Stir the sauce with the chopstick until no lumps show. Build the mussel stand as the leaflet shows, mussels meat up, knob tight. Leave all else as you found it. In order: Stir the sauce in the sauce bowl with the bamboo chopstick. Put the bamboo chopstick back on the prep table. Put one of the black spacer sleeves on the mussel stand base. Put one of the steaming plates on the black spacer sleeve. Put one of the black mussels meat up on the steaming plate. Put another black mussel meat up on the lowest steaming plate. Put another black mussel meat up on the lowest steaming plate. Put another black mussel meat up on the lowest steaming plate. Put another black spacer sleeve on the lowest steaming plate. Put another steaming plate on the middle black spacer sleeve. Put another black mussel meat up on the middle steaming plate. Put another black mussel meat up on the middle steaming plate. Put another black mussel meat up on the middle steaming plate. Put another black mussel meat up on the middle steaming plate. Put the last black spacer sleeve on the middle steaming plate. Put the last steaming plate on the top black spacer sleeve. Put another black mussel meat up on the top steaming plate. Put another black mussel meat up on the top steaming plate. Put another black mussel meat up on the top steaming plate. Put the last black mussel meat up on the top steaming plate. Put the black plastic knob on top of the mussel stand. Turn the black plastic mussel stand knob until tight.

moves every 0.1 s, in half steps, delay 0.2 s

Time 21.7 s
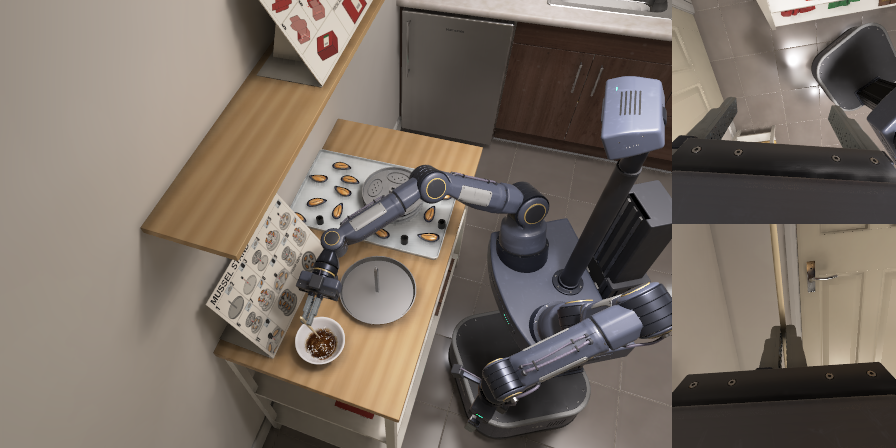C554 R447813398466521408594500465005e535787489 L553835348493600505557500582110e627747368

hold
hold
R502508501
R502518501
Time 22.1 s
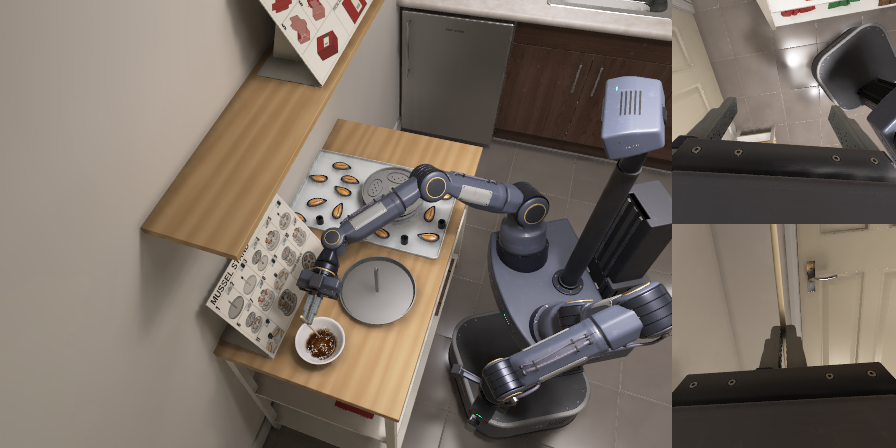C554 R447813399466521408594500465005e535786490 L553835348493600505557500582110e627747368

R501536503
R501548503
R502554501
R502552501
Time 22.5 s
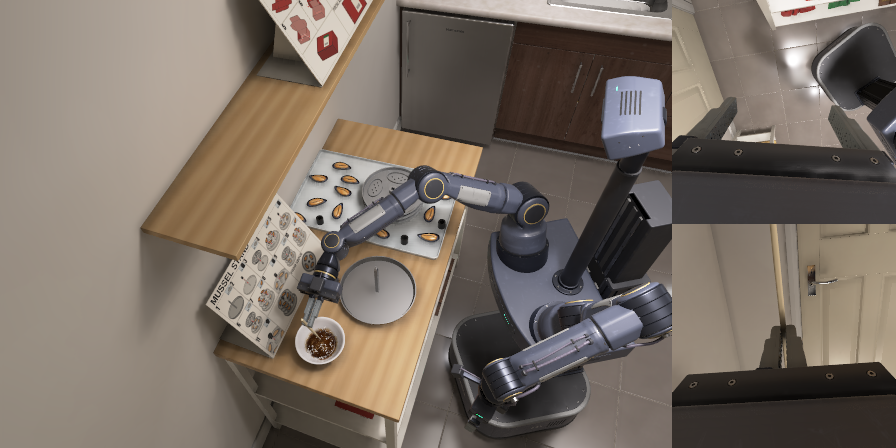C554 R447819399466521409594500465005e534788490 L553835348493600505557500582110e627747368

R502538501
R503524499
R495510493
R490502484
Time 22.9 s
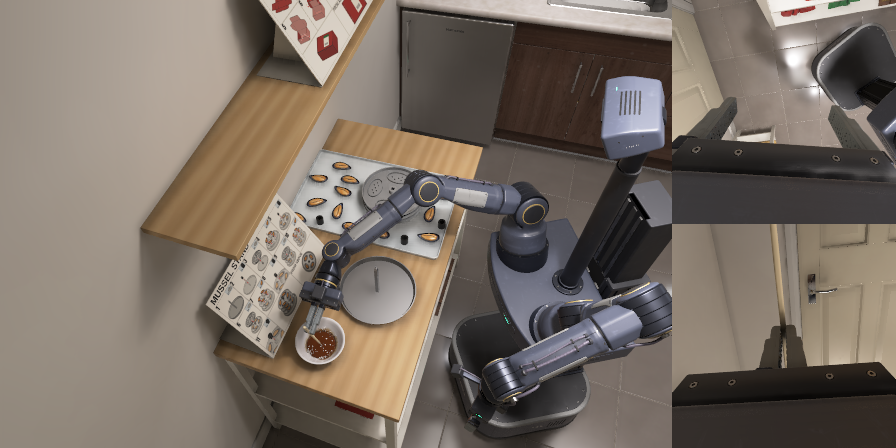C554 R447829398466521408594500465005e531794491 L553835348493600505557500582110e627747368

R507498472
R528496471
R544496497 L504498502
R544498533
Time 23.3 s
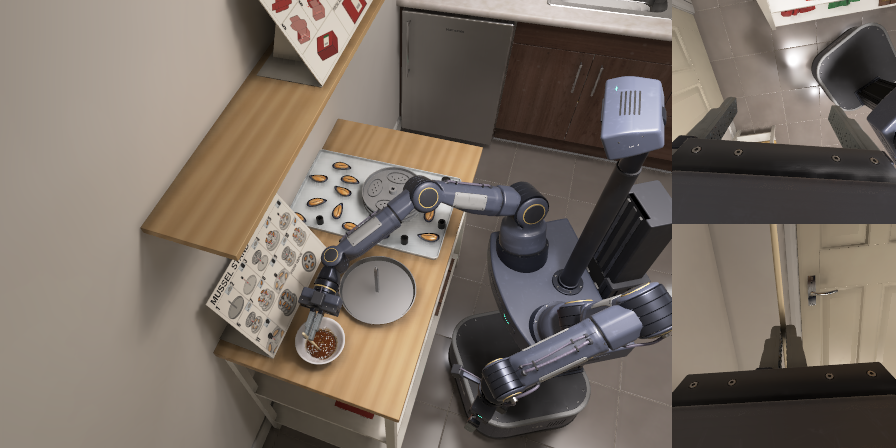C554 R447830394466521408594500465005e531796488 L553835348493600505557500582110e627747368

R521498555
R495498560
R467500544
R447498521
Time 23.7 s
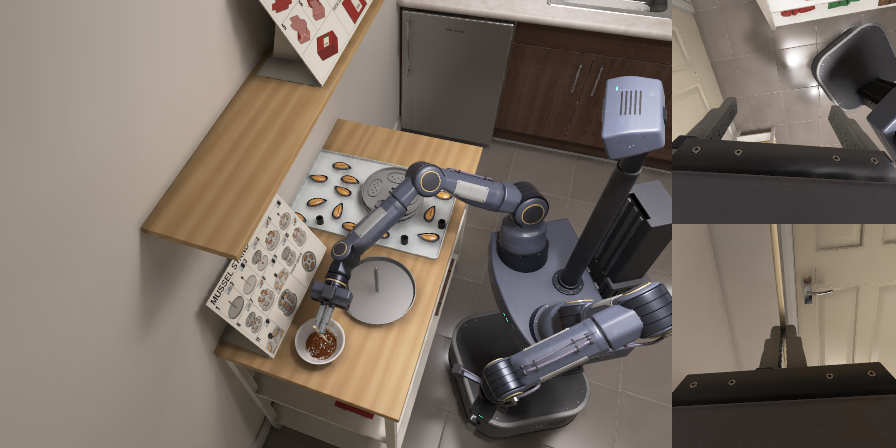C554 R453830401466521409594500465005e533790497 L554835348493600505557500582110e627747368

R447498489
R460498464
R488498449
R513498448
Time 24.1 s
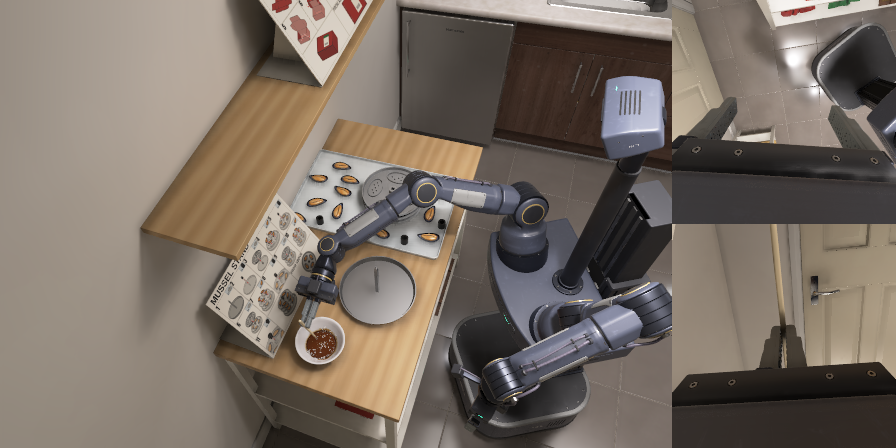C554 R442830403466521408594499466005e531796493 L553835348493600505557500582110e627747368

R535496466
R548496488
R546496514
R535500533
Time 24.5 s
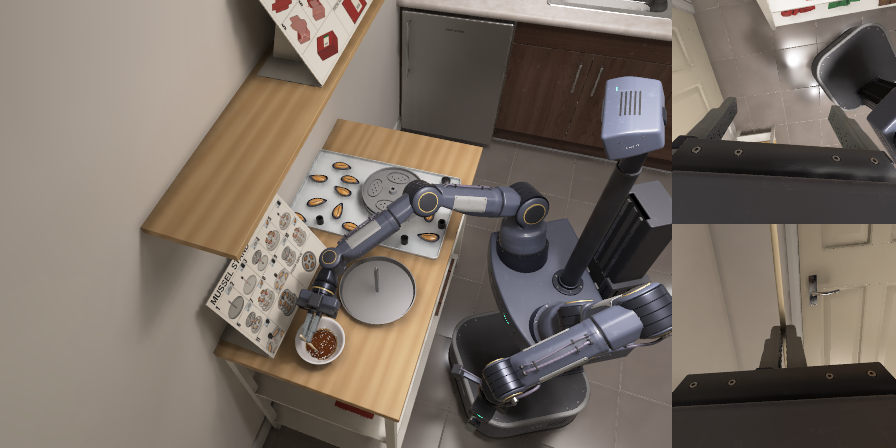C554 R447830393466521409594500465005e531795488 L554835348493600505557500582110e627747368

R517500542
R496498543
R476498530
R463498515
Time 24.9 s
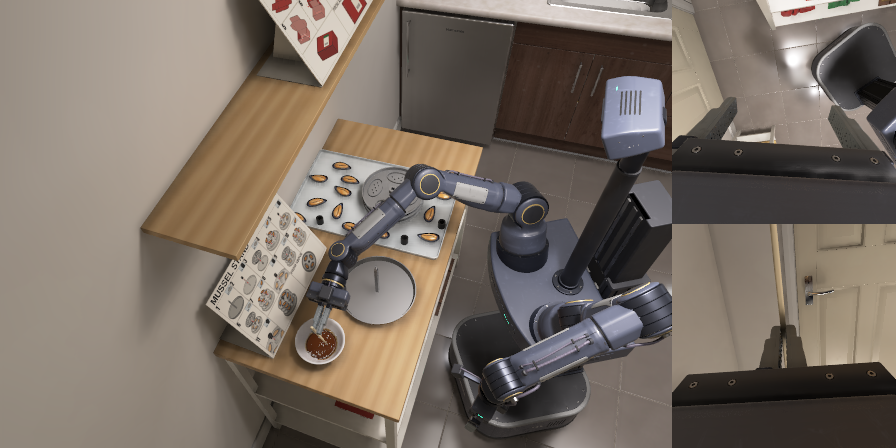C554 R451830400466521409594500465005e532792495 L554835348493600505557500582110e627747368

R465498494
R471498477
R488498465
R508498462
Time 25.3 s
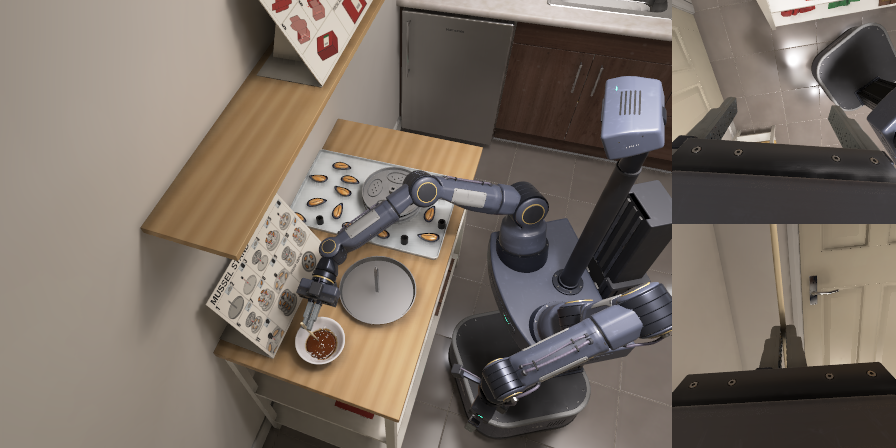C554 R443830401466521408594500465005e530797490 L554835348493600505557500582110e627747368

R526498471
R542498483
R545496509
R540498531
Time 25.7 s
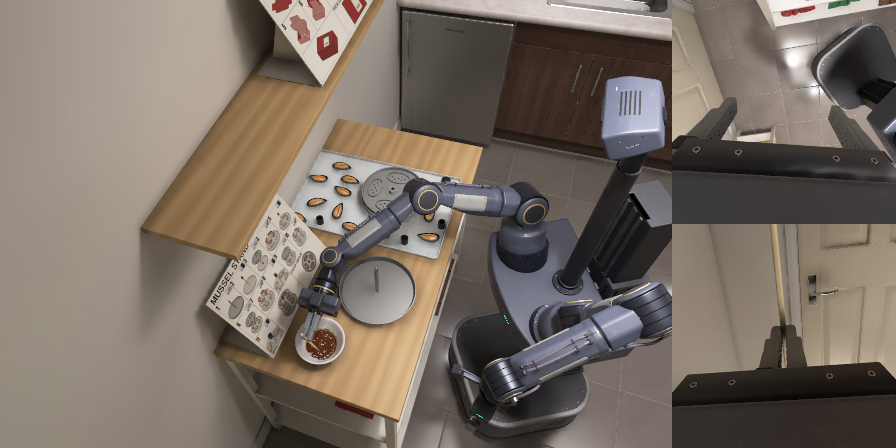C554 R447830394466521408594500465005e531795488 L554835348493600505557500582110e627747368

R520498546
R497498550
R471500539
R453500523
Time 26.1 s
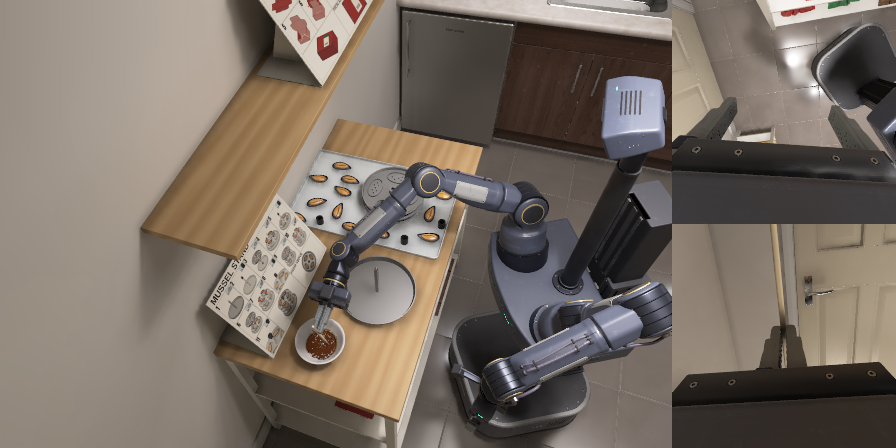C554 R451830402466521409594500465005e533791498 L554835348493600505557500582110e627747368

R450498493
R458498468
R484498447
R511496443
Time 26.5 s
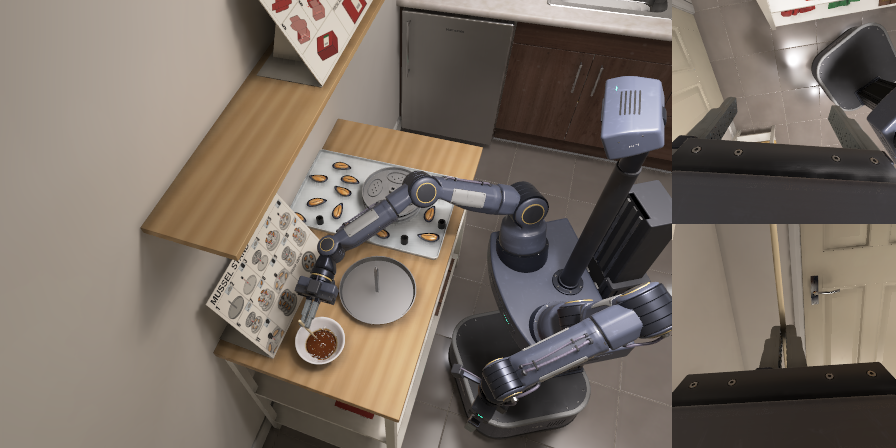C554 R441830401466522408594499466005e530799489 L553835348493600505557500582110e627747368

R538496459
R555498483
R555496514
R546498538
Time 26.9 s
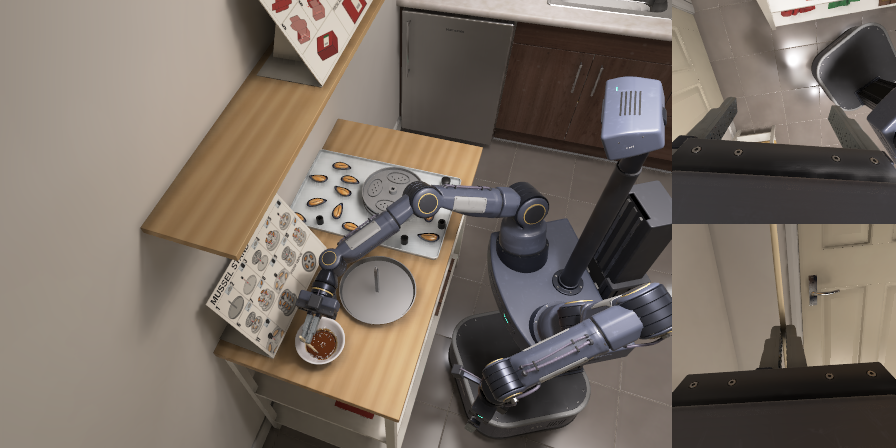C554 R447830392466521409594500465005e531796488 L554835348493600505557500582110e627747368

R521498553
R495498555
R469500540
R453498519
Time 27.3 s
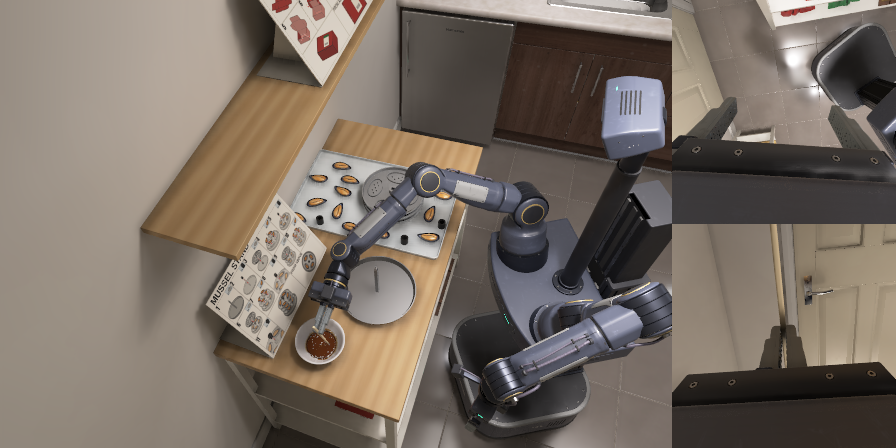C554 R452830402466521409594500465005e533791498 L554835348493600505557500582110e627747368

R453498490
R462498470
R488498456
R512496454
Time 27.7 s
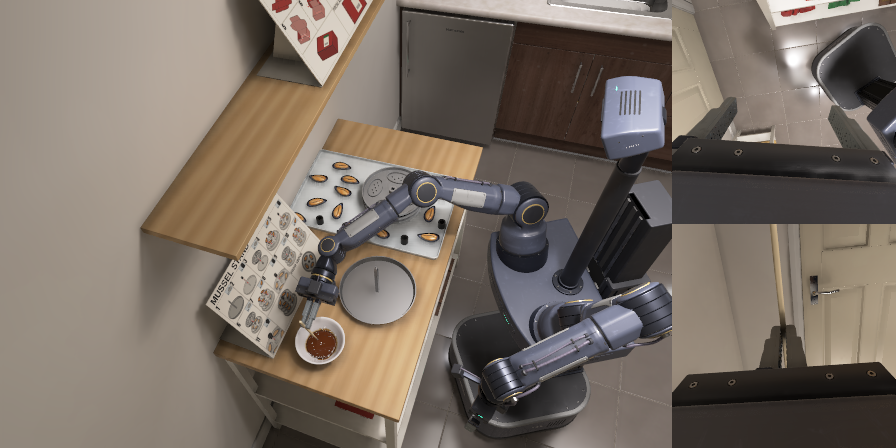C554 R442830401466522408594499465005e530799489 L553835348493600505557500582110e627747368

R533496465
R546498485
R546498512
R542498532e511466546
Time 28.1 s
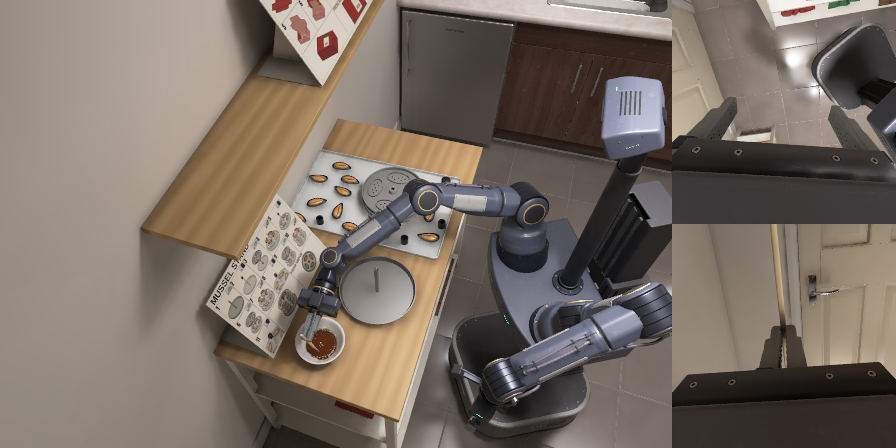C554 R447830393466521409594500465005e531796488 L554835348493600505557500582110e627747368

R521498547
R497498550
R470500541
R453498523
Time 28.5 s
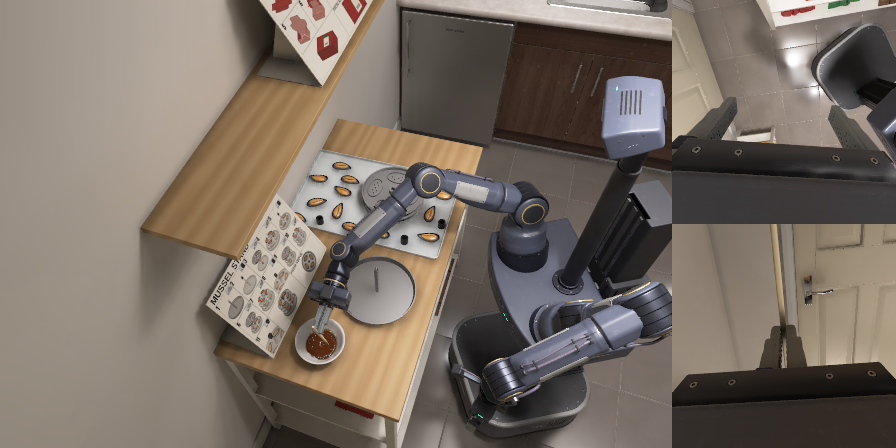C554 R451830402466521409594500465005e533791497 L554835348493600505557500582110e627746368

R450498493
R458496468
R483498449
R510498445
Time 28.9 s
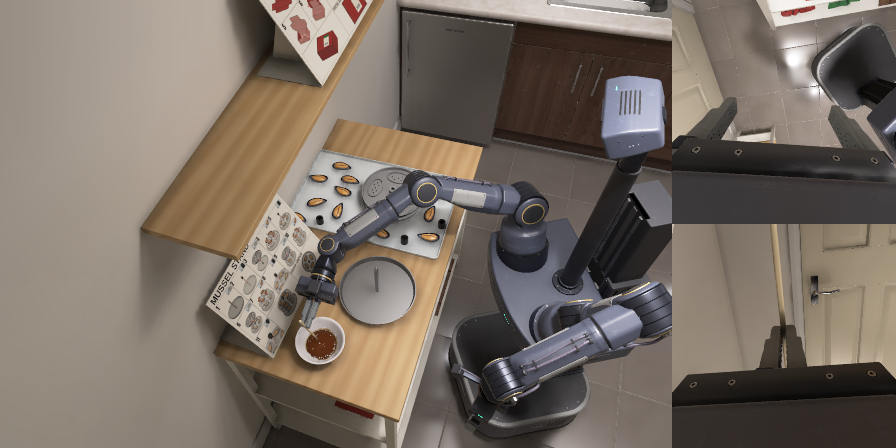C554 R441830401466521408594499465005e530799489 L553835348493600505557500582110e627747368

R537496458
R553498475
R539496493
hold
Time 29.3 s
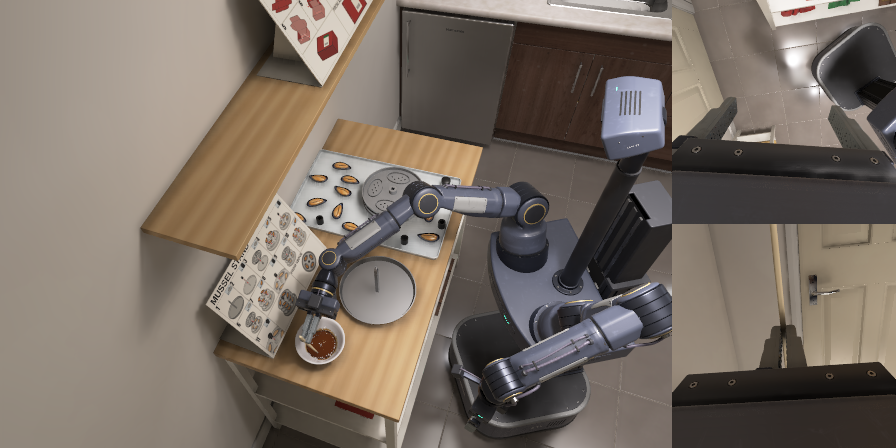C554 R447830392466521409594500465005e531796487 L554835348493600505557500582110e627746368

hold
hold
R504498502
hold
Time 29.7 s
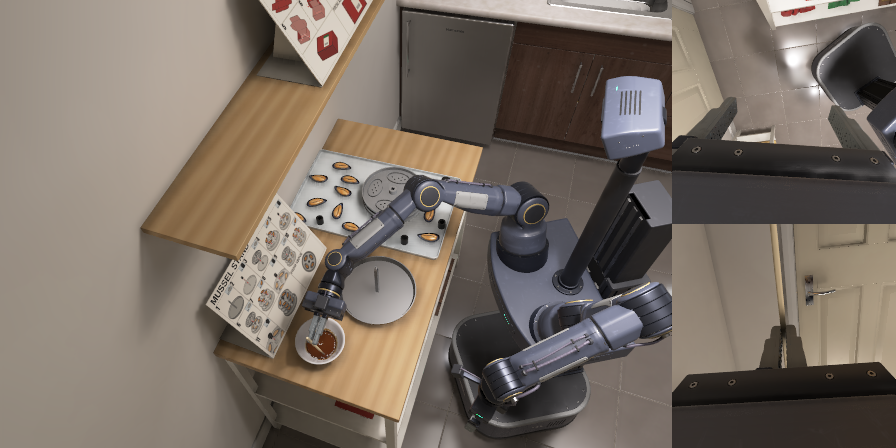C554 R449830392466521408594500465005e531795488 L553835348493600505557500582110e627747368

hold
hold
R521498521
R537498543
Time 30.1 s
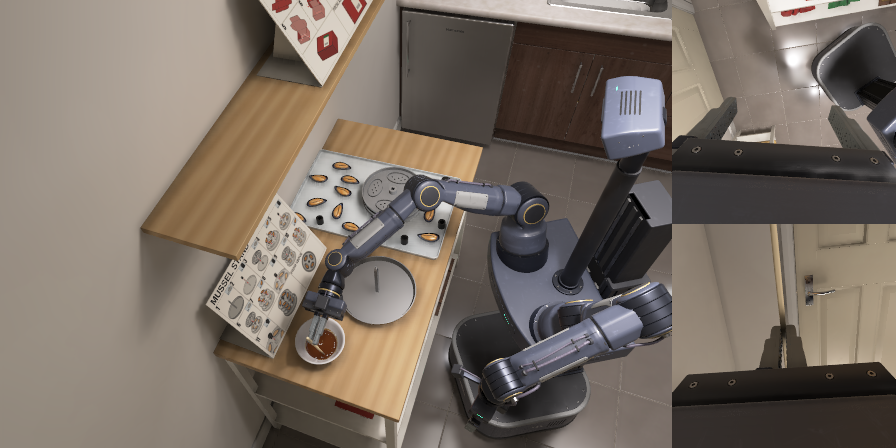C554 R449830392466521408594500465005e531795488 L554835348493600505557500582110e627747368

R524496559
R496498561
R464500545
R444500523
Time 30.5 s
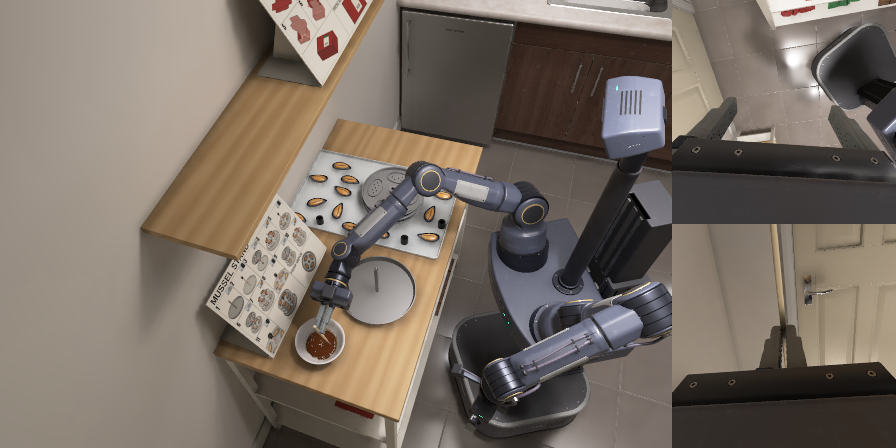C554 R453829401465521409594500465005e533790497 L554835348493600505557500582110e627746368

R445500488
R458498463
R485496445
R511496443
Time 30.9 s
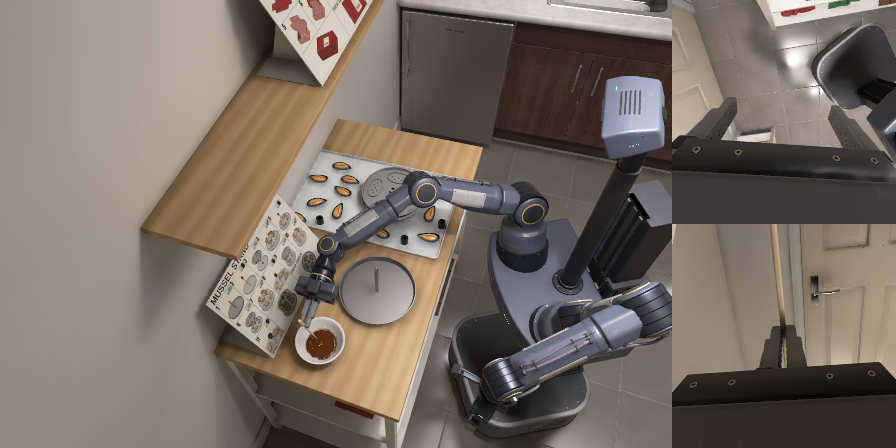C554 R442830403467521408594499466005e530796493 L553835348493600505557500582110e627747368

R538496459
R555498483
R556498513
R546498538
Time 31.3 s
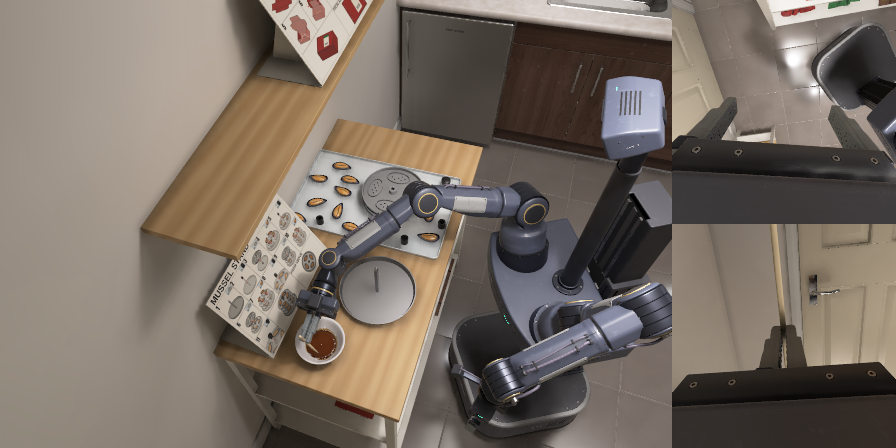C554 R446830393466521409594500465005e530798485 L554835348493600505557500582110e627746368

R521498553
R495500555
R470500538
R452498521
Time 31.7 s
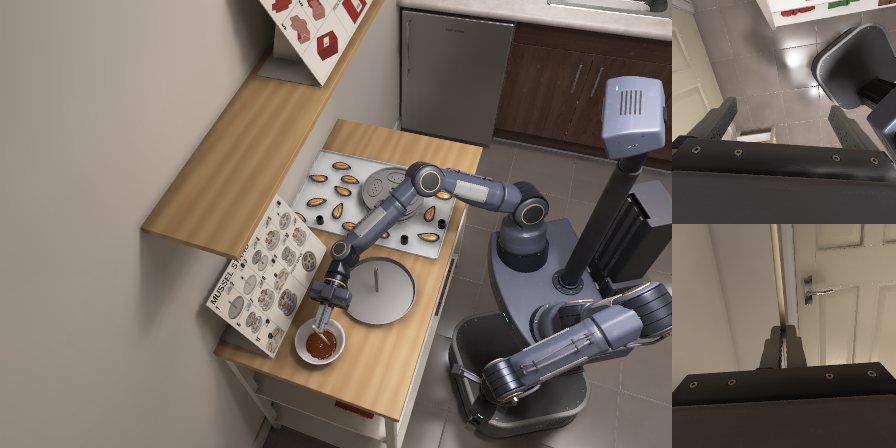C554 R452830401466521409594500465005e533791497 L554835348493600505557500582110e627746368

R451498491
R460498469
R486498453
R511498447
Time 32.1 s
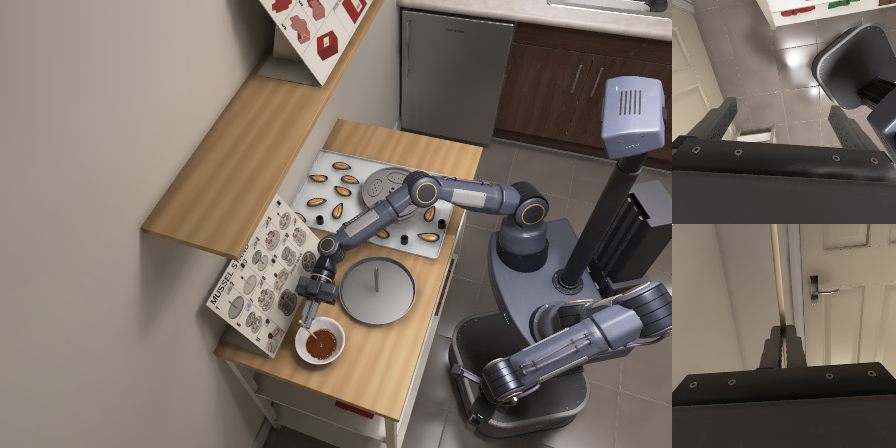C554 R442830402466521408594499465005e530796493 L553835348493600505557500582110e627747368

R533496461
R552498481
R555496512
R548498538
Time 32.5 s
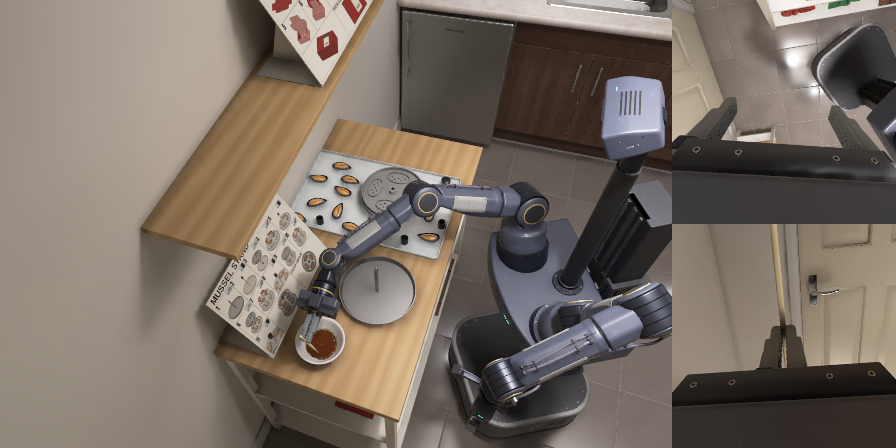C554 R445830393466521409594500465005e530798486 L554835348493600505557500582110e627746368

R522498554
R495498558
R466500546
R447498525
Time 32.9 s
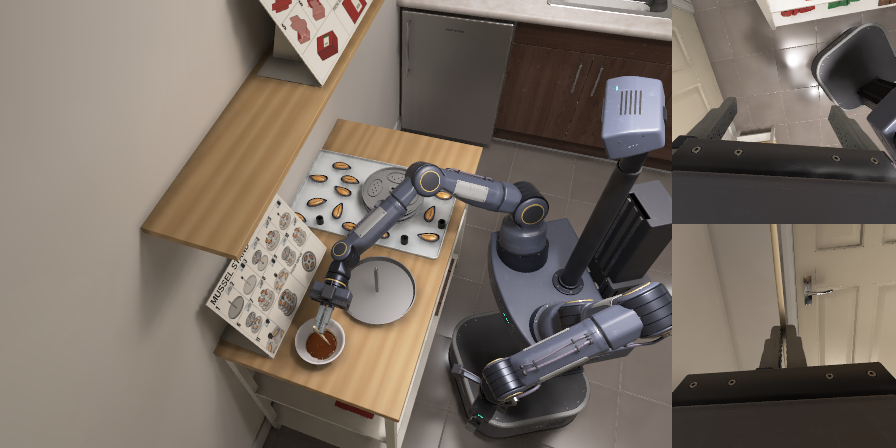C554 R452830402466521408594500465005e533791499 L554835348493600505557500582110e627747368

R446498491
R454498463
R483498445
R512498441
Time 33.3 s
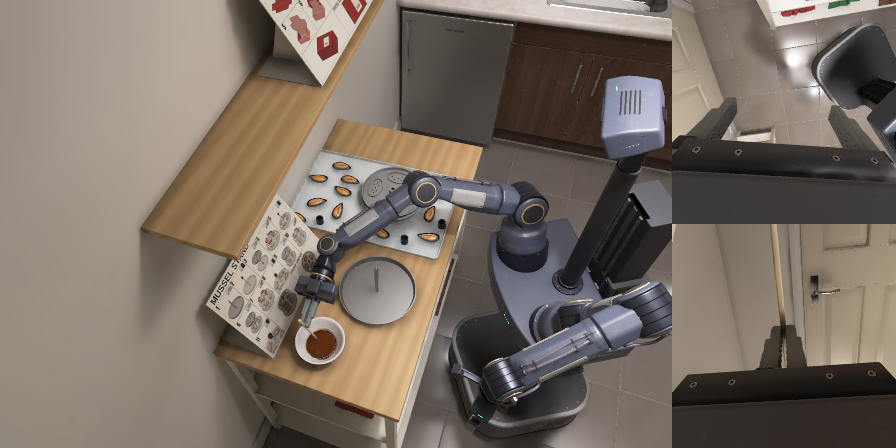C554 R441830402466521408594499465005e530799489 L553835348493600505557500582110e627747368

R539496457499502502500
R557498479
R560496514
R549498540
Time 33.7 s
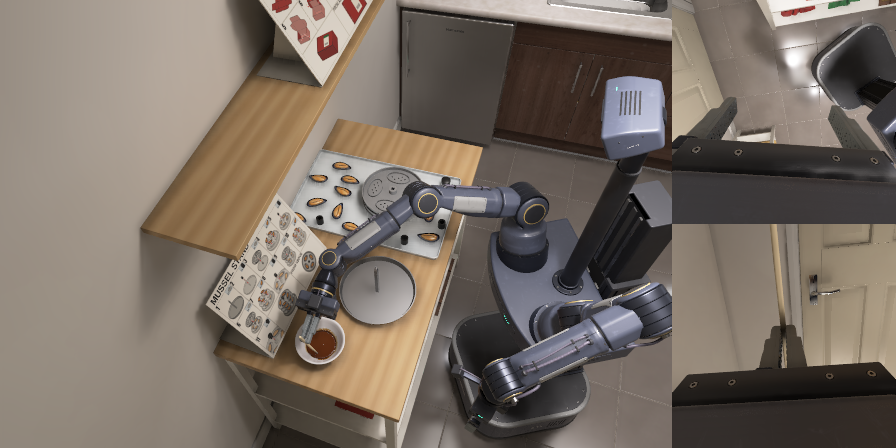C554 R447830392465521409593500464005e531796488 L554835348493600505557500582110e627746368

R521498557
R493500559
R467500544
R449498521
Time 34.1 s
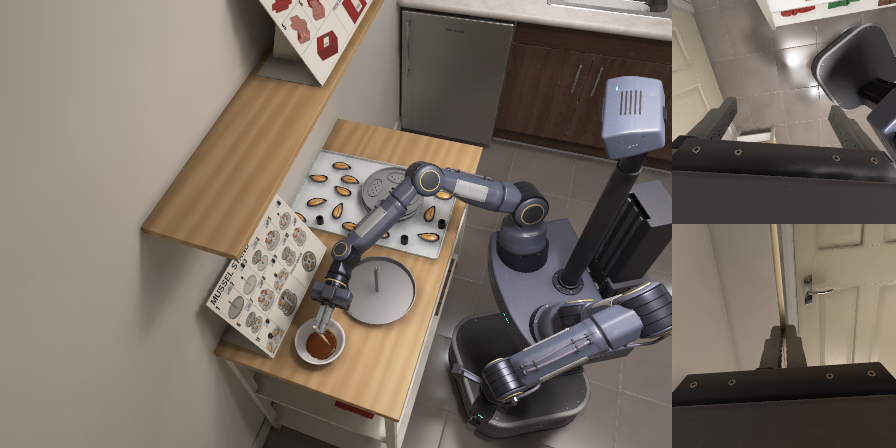C554 R452830402465521409593500464005e533791499 L554835348493600505557500582110e627747368

R446498491
R459498466
R485498450
R511498447
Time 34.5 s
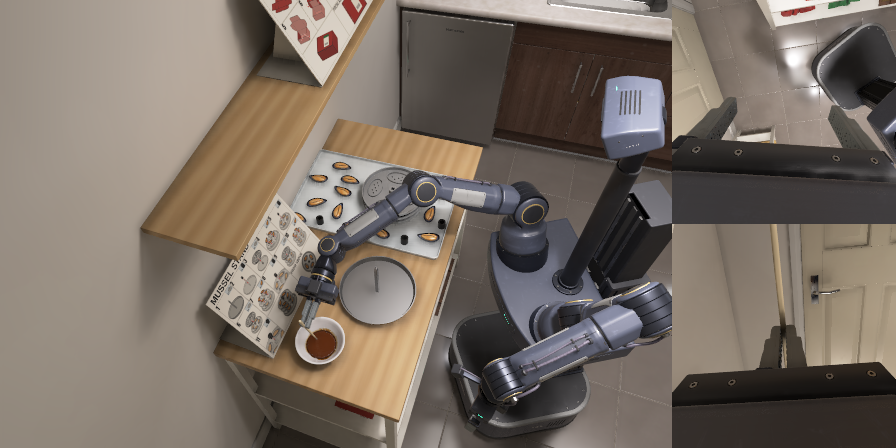C554 R442830403466521408594500465005e530796493 L553835348493600505557500582110e627747368

R537496462
R553496484
R552496513
R543500535
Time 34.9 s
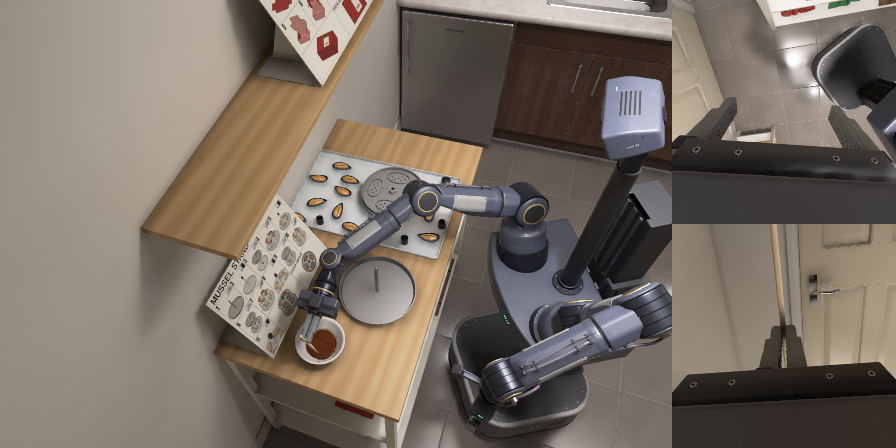C554 R446830393465521409594500465005e530798486 L554835348493600505557500582110e627747368

R520500550
R496498556
R470498543
R451498522
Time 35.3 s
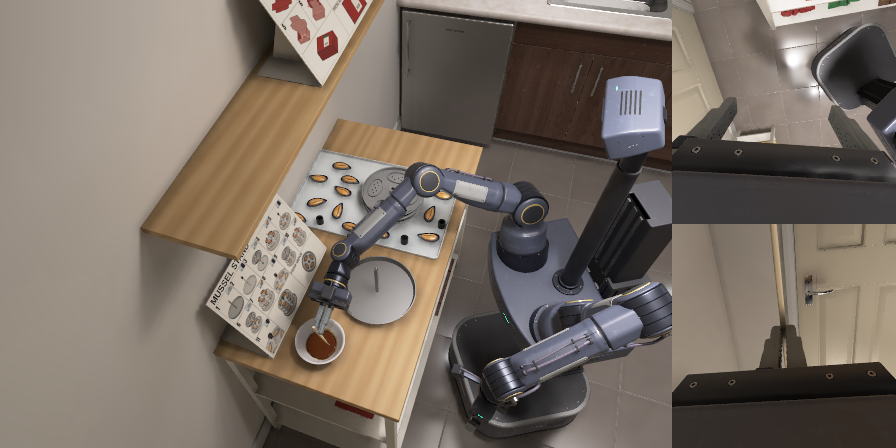C554 R452830401465521409593500464005e532791497 L554835348493600505557500582110e627747368

R448500492
R458498468
R484498447
R511498443
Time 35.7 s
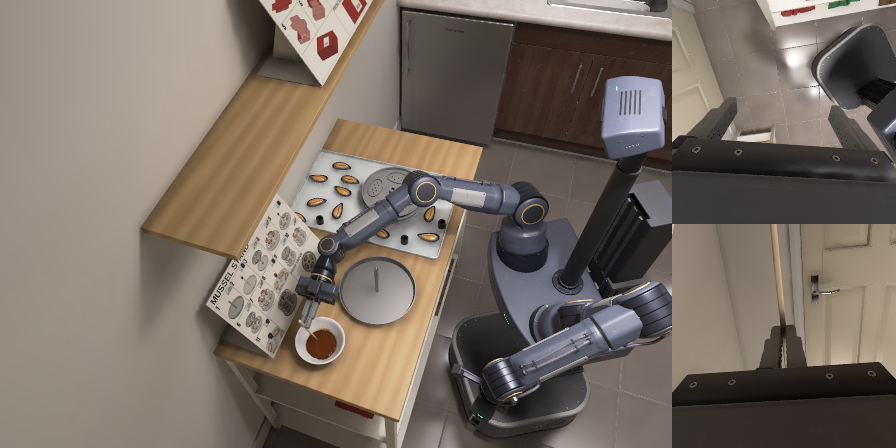C554 R441830401466521408594500465005e530799490 L553835348493600505557500582110e627747368

R537496458
R555496480
R558498513
R551498541
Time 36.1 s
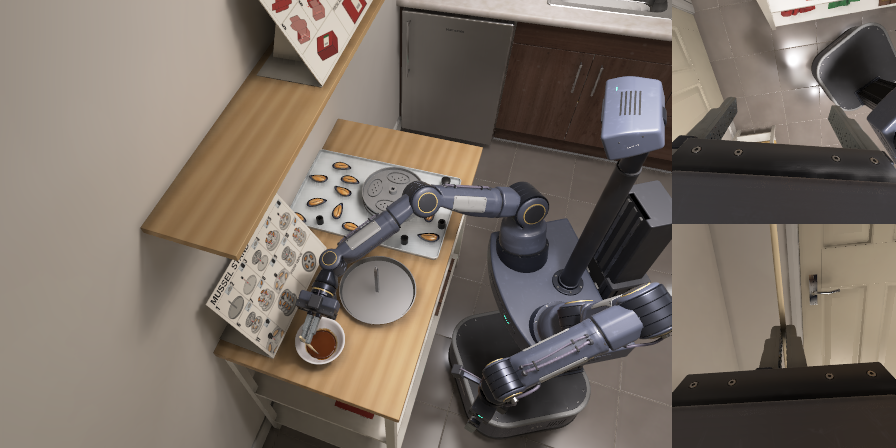C554 R447830392465521409593500464005e531796488 L554835348493600505557500582110e627746368

R525498557
R495498560
R465500547
R445498524
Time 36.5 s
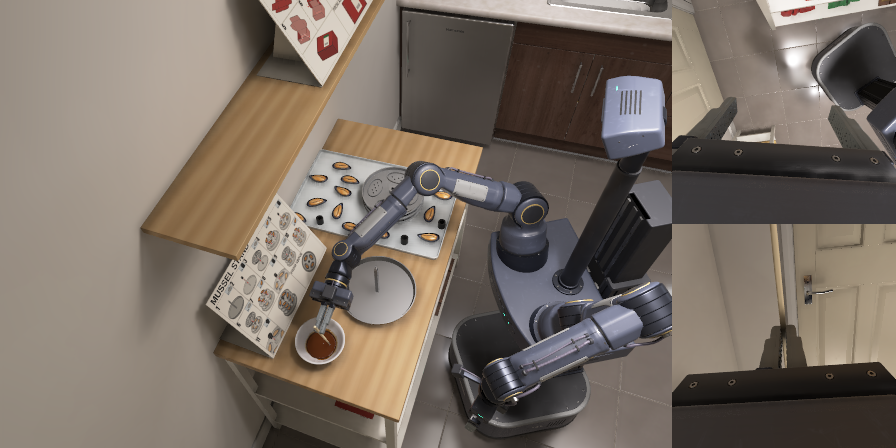C554 R453830401465521409593500464005e533791498 L554835348493600505557500582110e627747368

R443500489
R454498463
R484498447
R513496444
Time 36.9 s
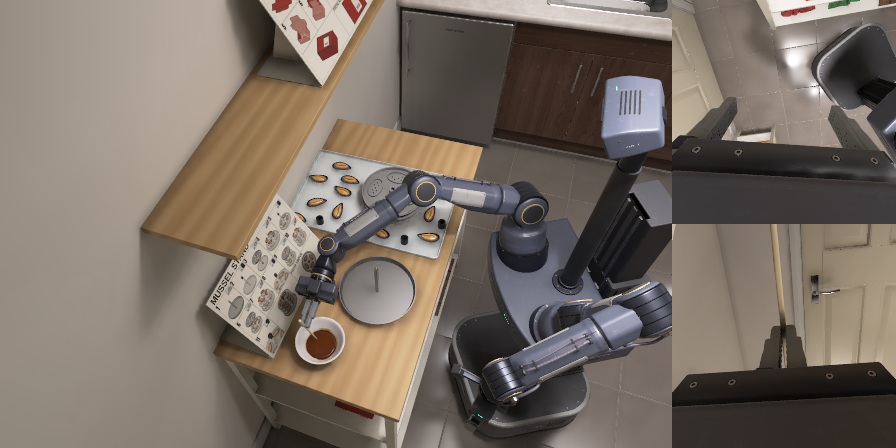C554 R442830403466521408594500465005e530797494 L553835348493600505557500582110e627747368

R538496459
R553498479
R538498496
R513498500
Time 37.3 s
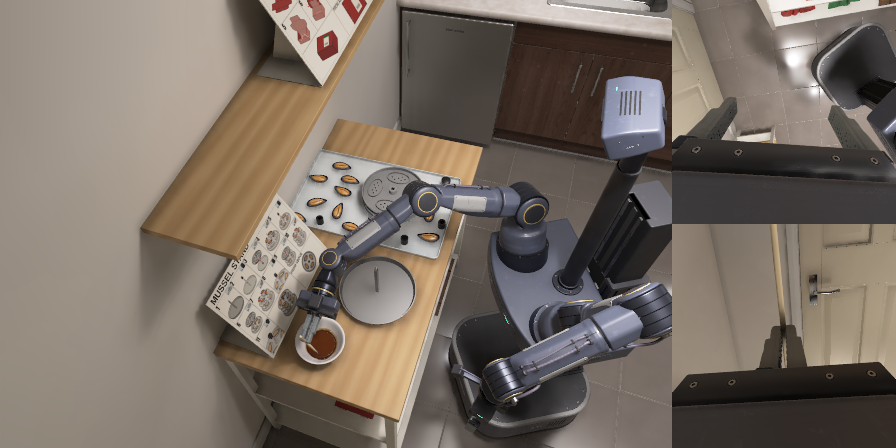C554 R447830392465521409593500464005e531796488 L554835348493600505557500582110e627746368

hold
hold
hold
R521498521
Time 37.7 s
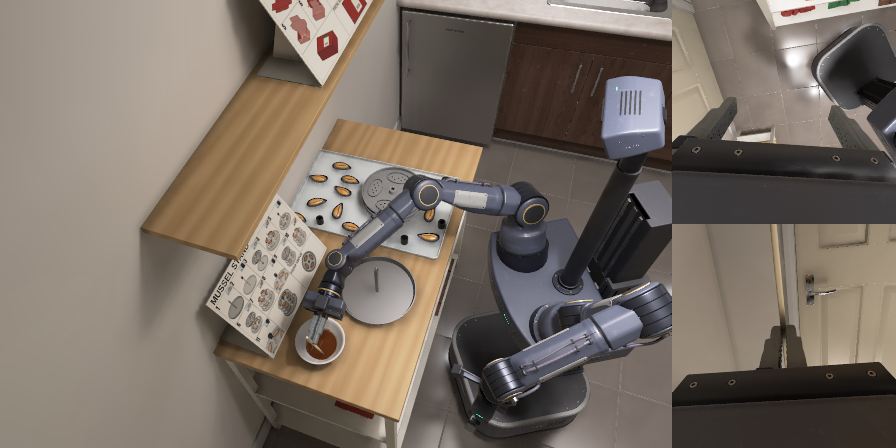C554 R448830392465521409594500465005e531795489 L554835348493600505557500582110e627747368

R535498542
R521496557
R495498555
R467500539
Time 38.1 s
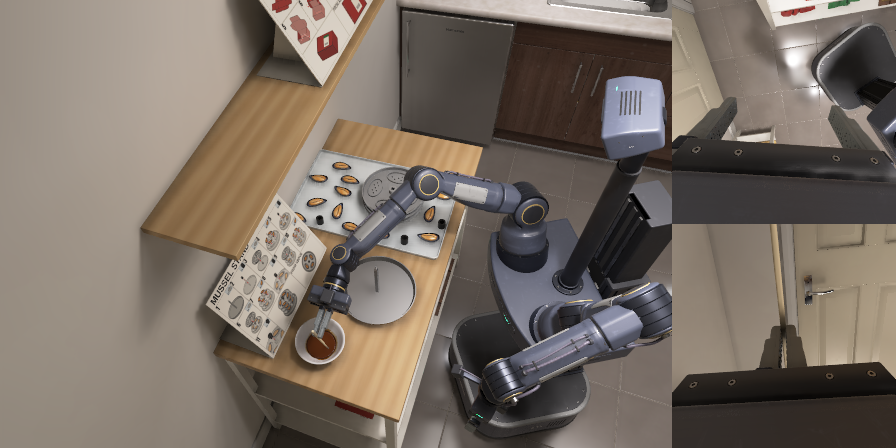C554 R453830399465521409593500464005e532791498 L554835348493600505557500582110e627746368

R453498519
R452498489
R460498469
R486498453
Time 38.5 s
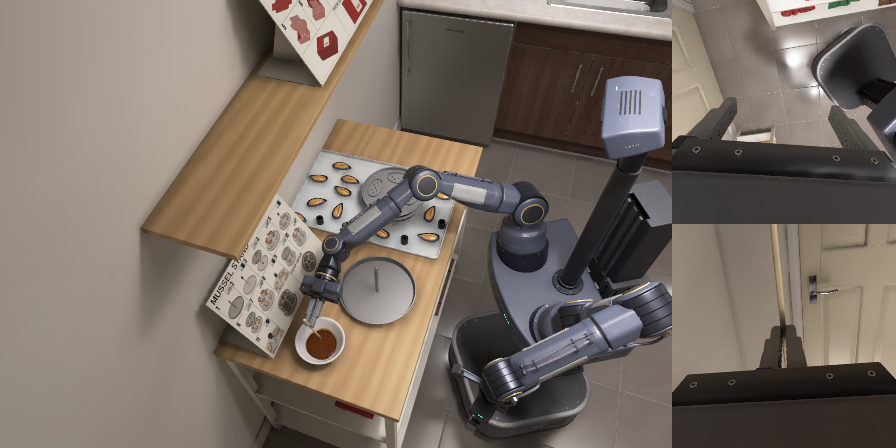C554 R445830404466521408594500465005e531794497 L553835348493600505557500582110e627747368

R510498449
R535496462
R552498481
R555496512
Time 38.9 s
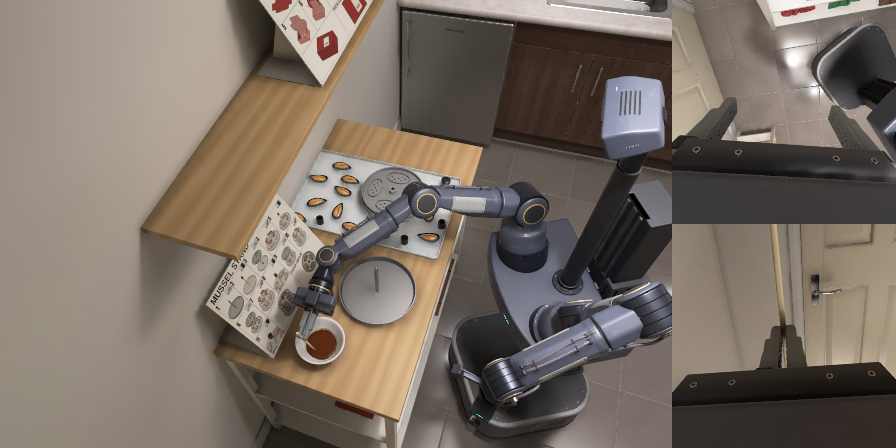C554 R444830393466521409594500465005e530799486 L554835348493600505557500582110e627747368

R546498537
R522498554
R495498558
R466500546
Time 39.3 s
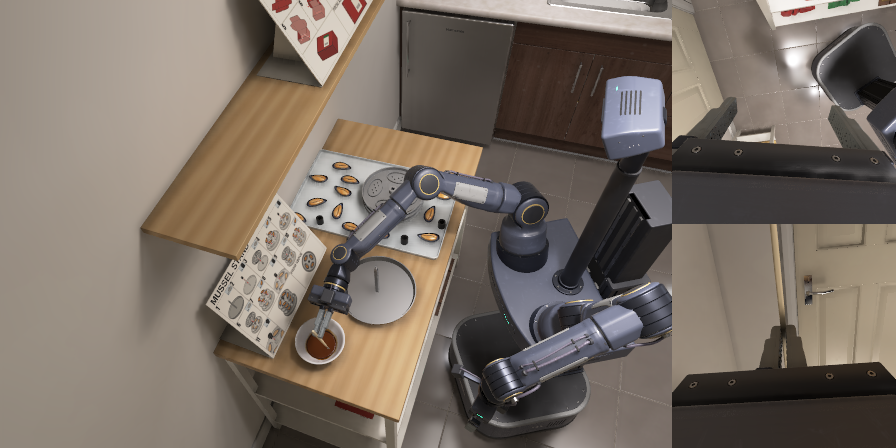C554 R453829399465521409593500464005e532791498 L554835348493600505557500582110e627747368

R448500523
R446500491
R455496464
R483496445
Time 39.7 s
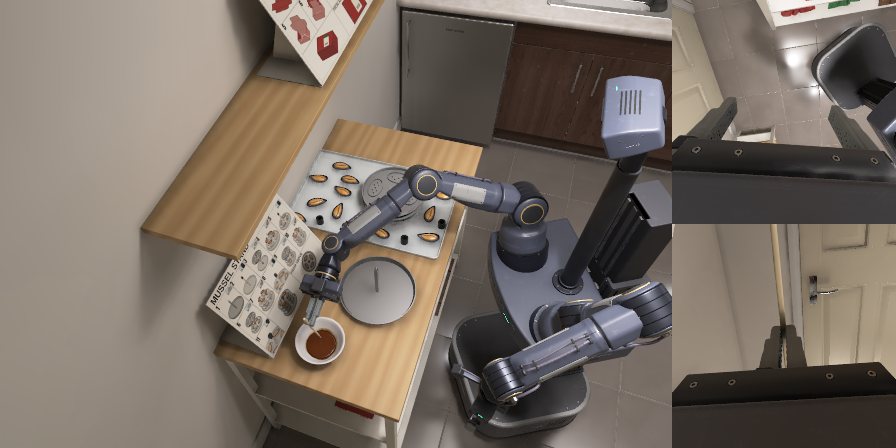C554 R443830404466521408594500465005e530797494 L553835348493600505557500582110e627747368

R510498440
R538498459
R559498480
R560496514
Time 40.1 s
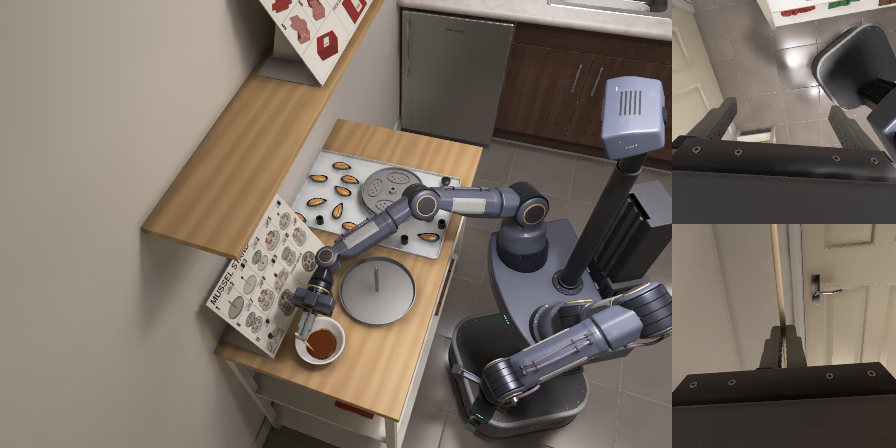C554 R442830393466521408594500465005e529801485 L554835348493600505557500582110e627746368

R549498540
R521498555
R493498559
R465500543
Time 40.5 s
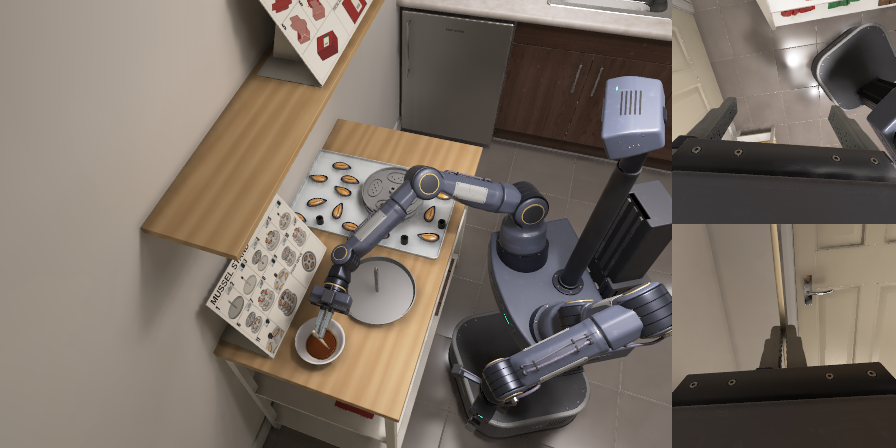C554 R453830397465521409593500464005e532792496 L554835348493600505557500582110e627747368

R448498523
R449498490
R459498466
R485498450
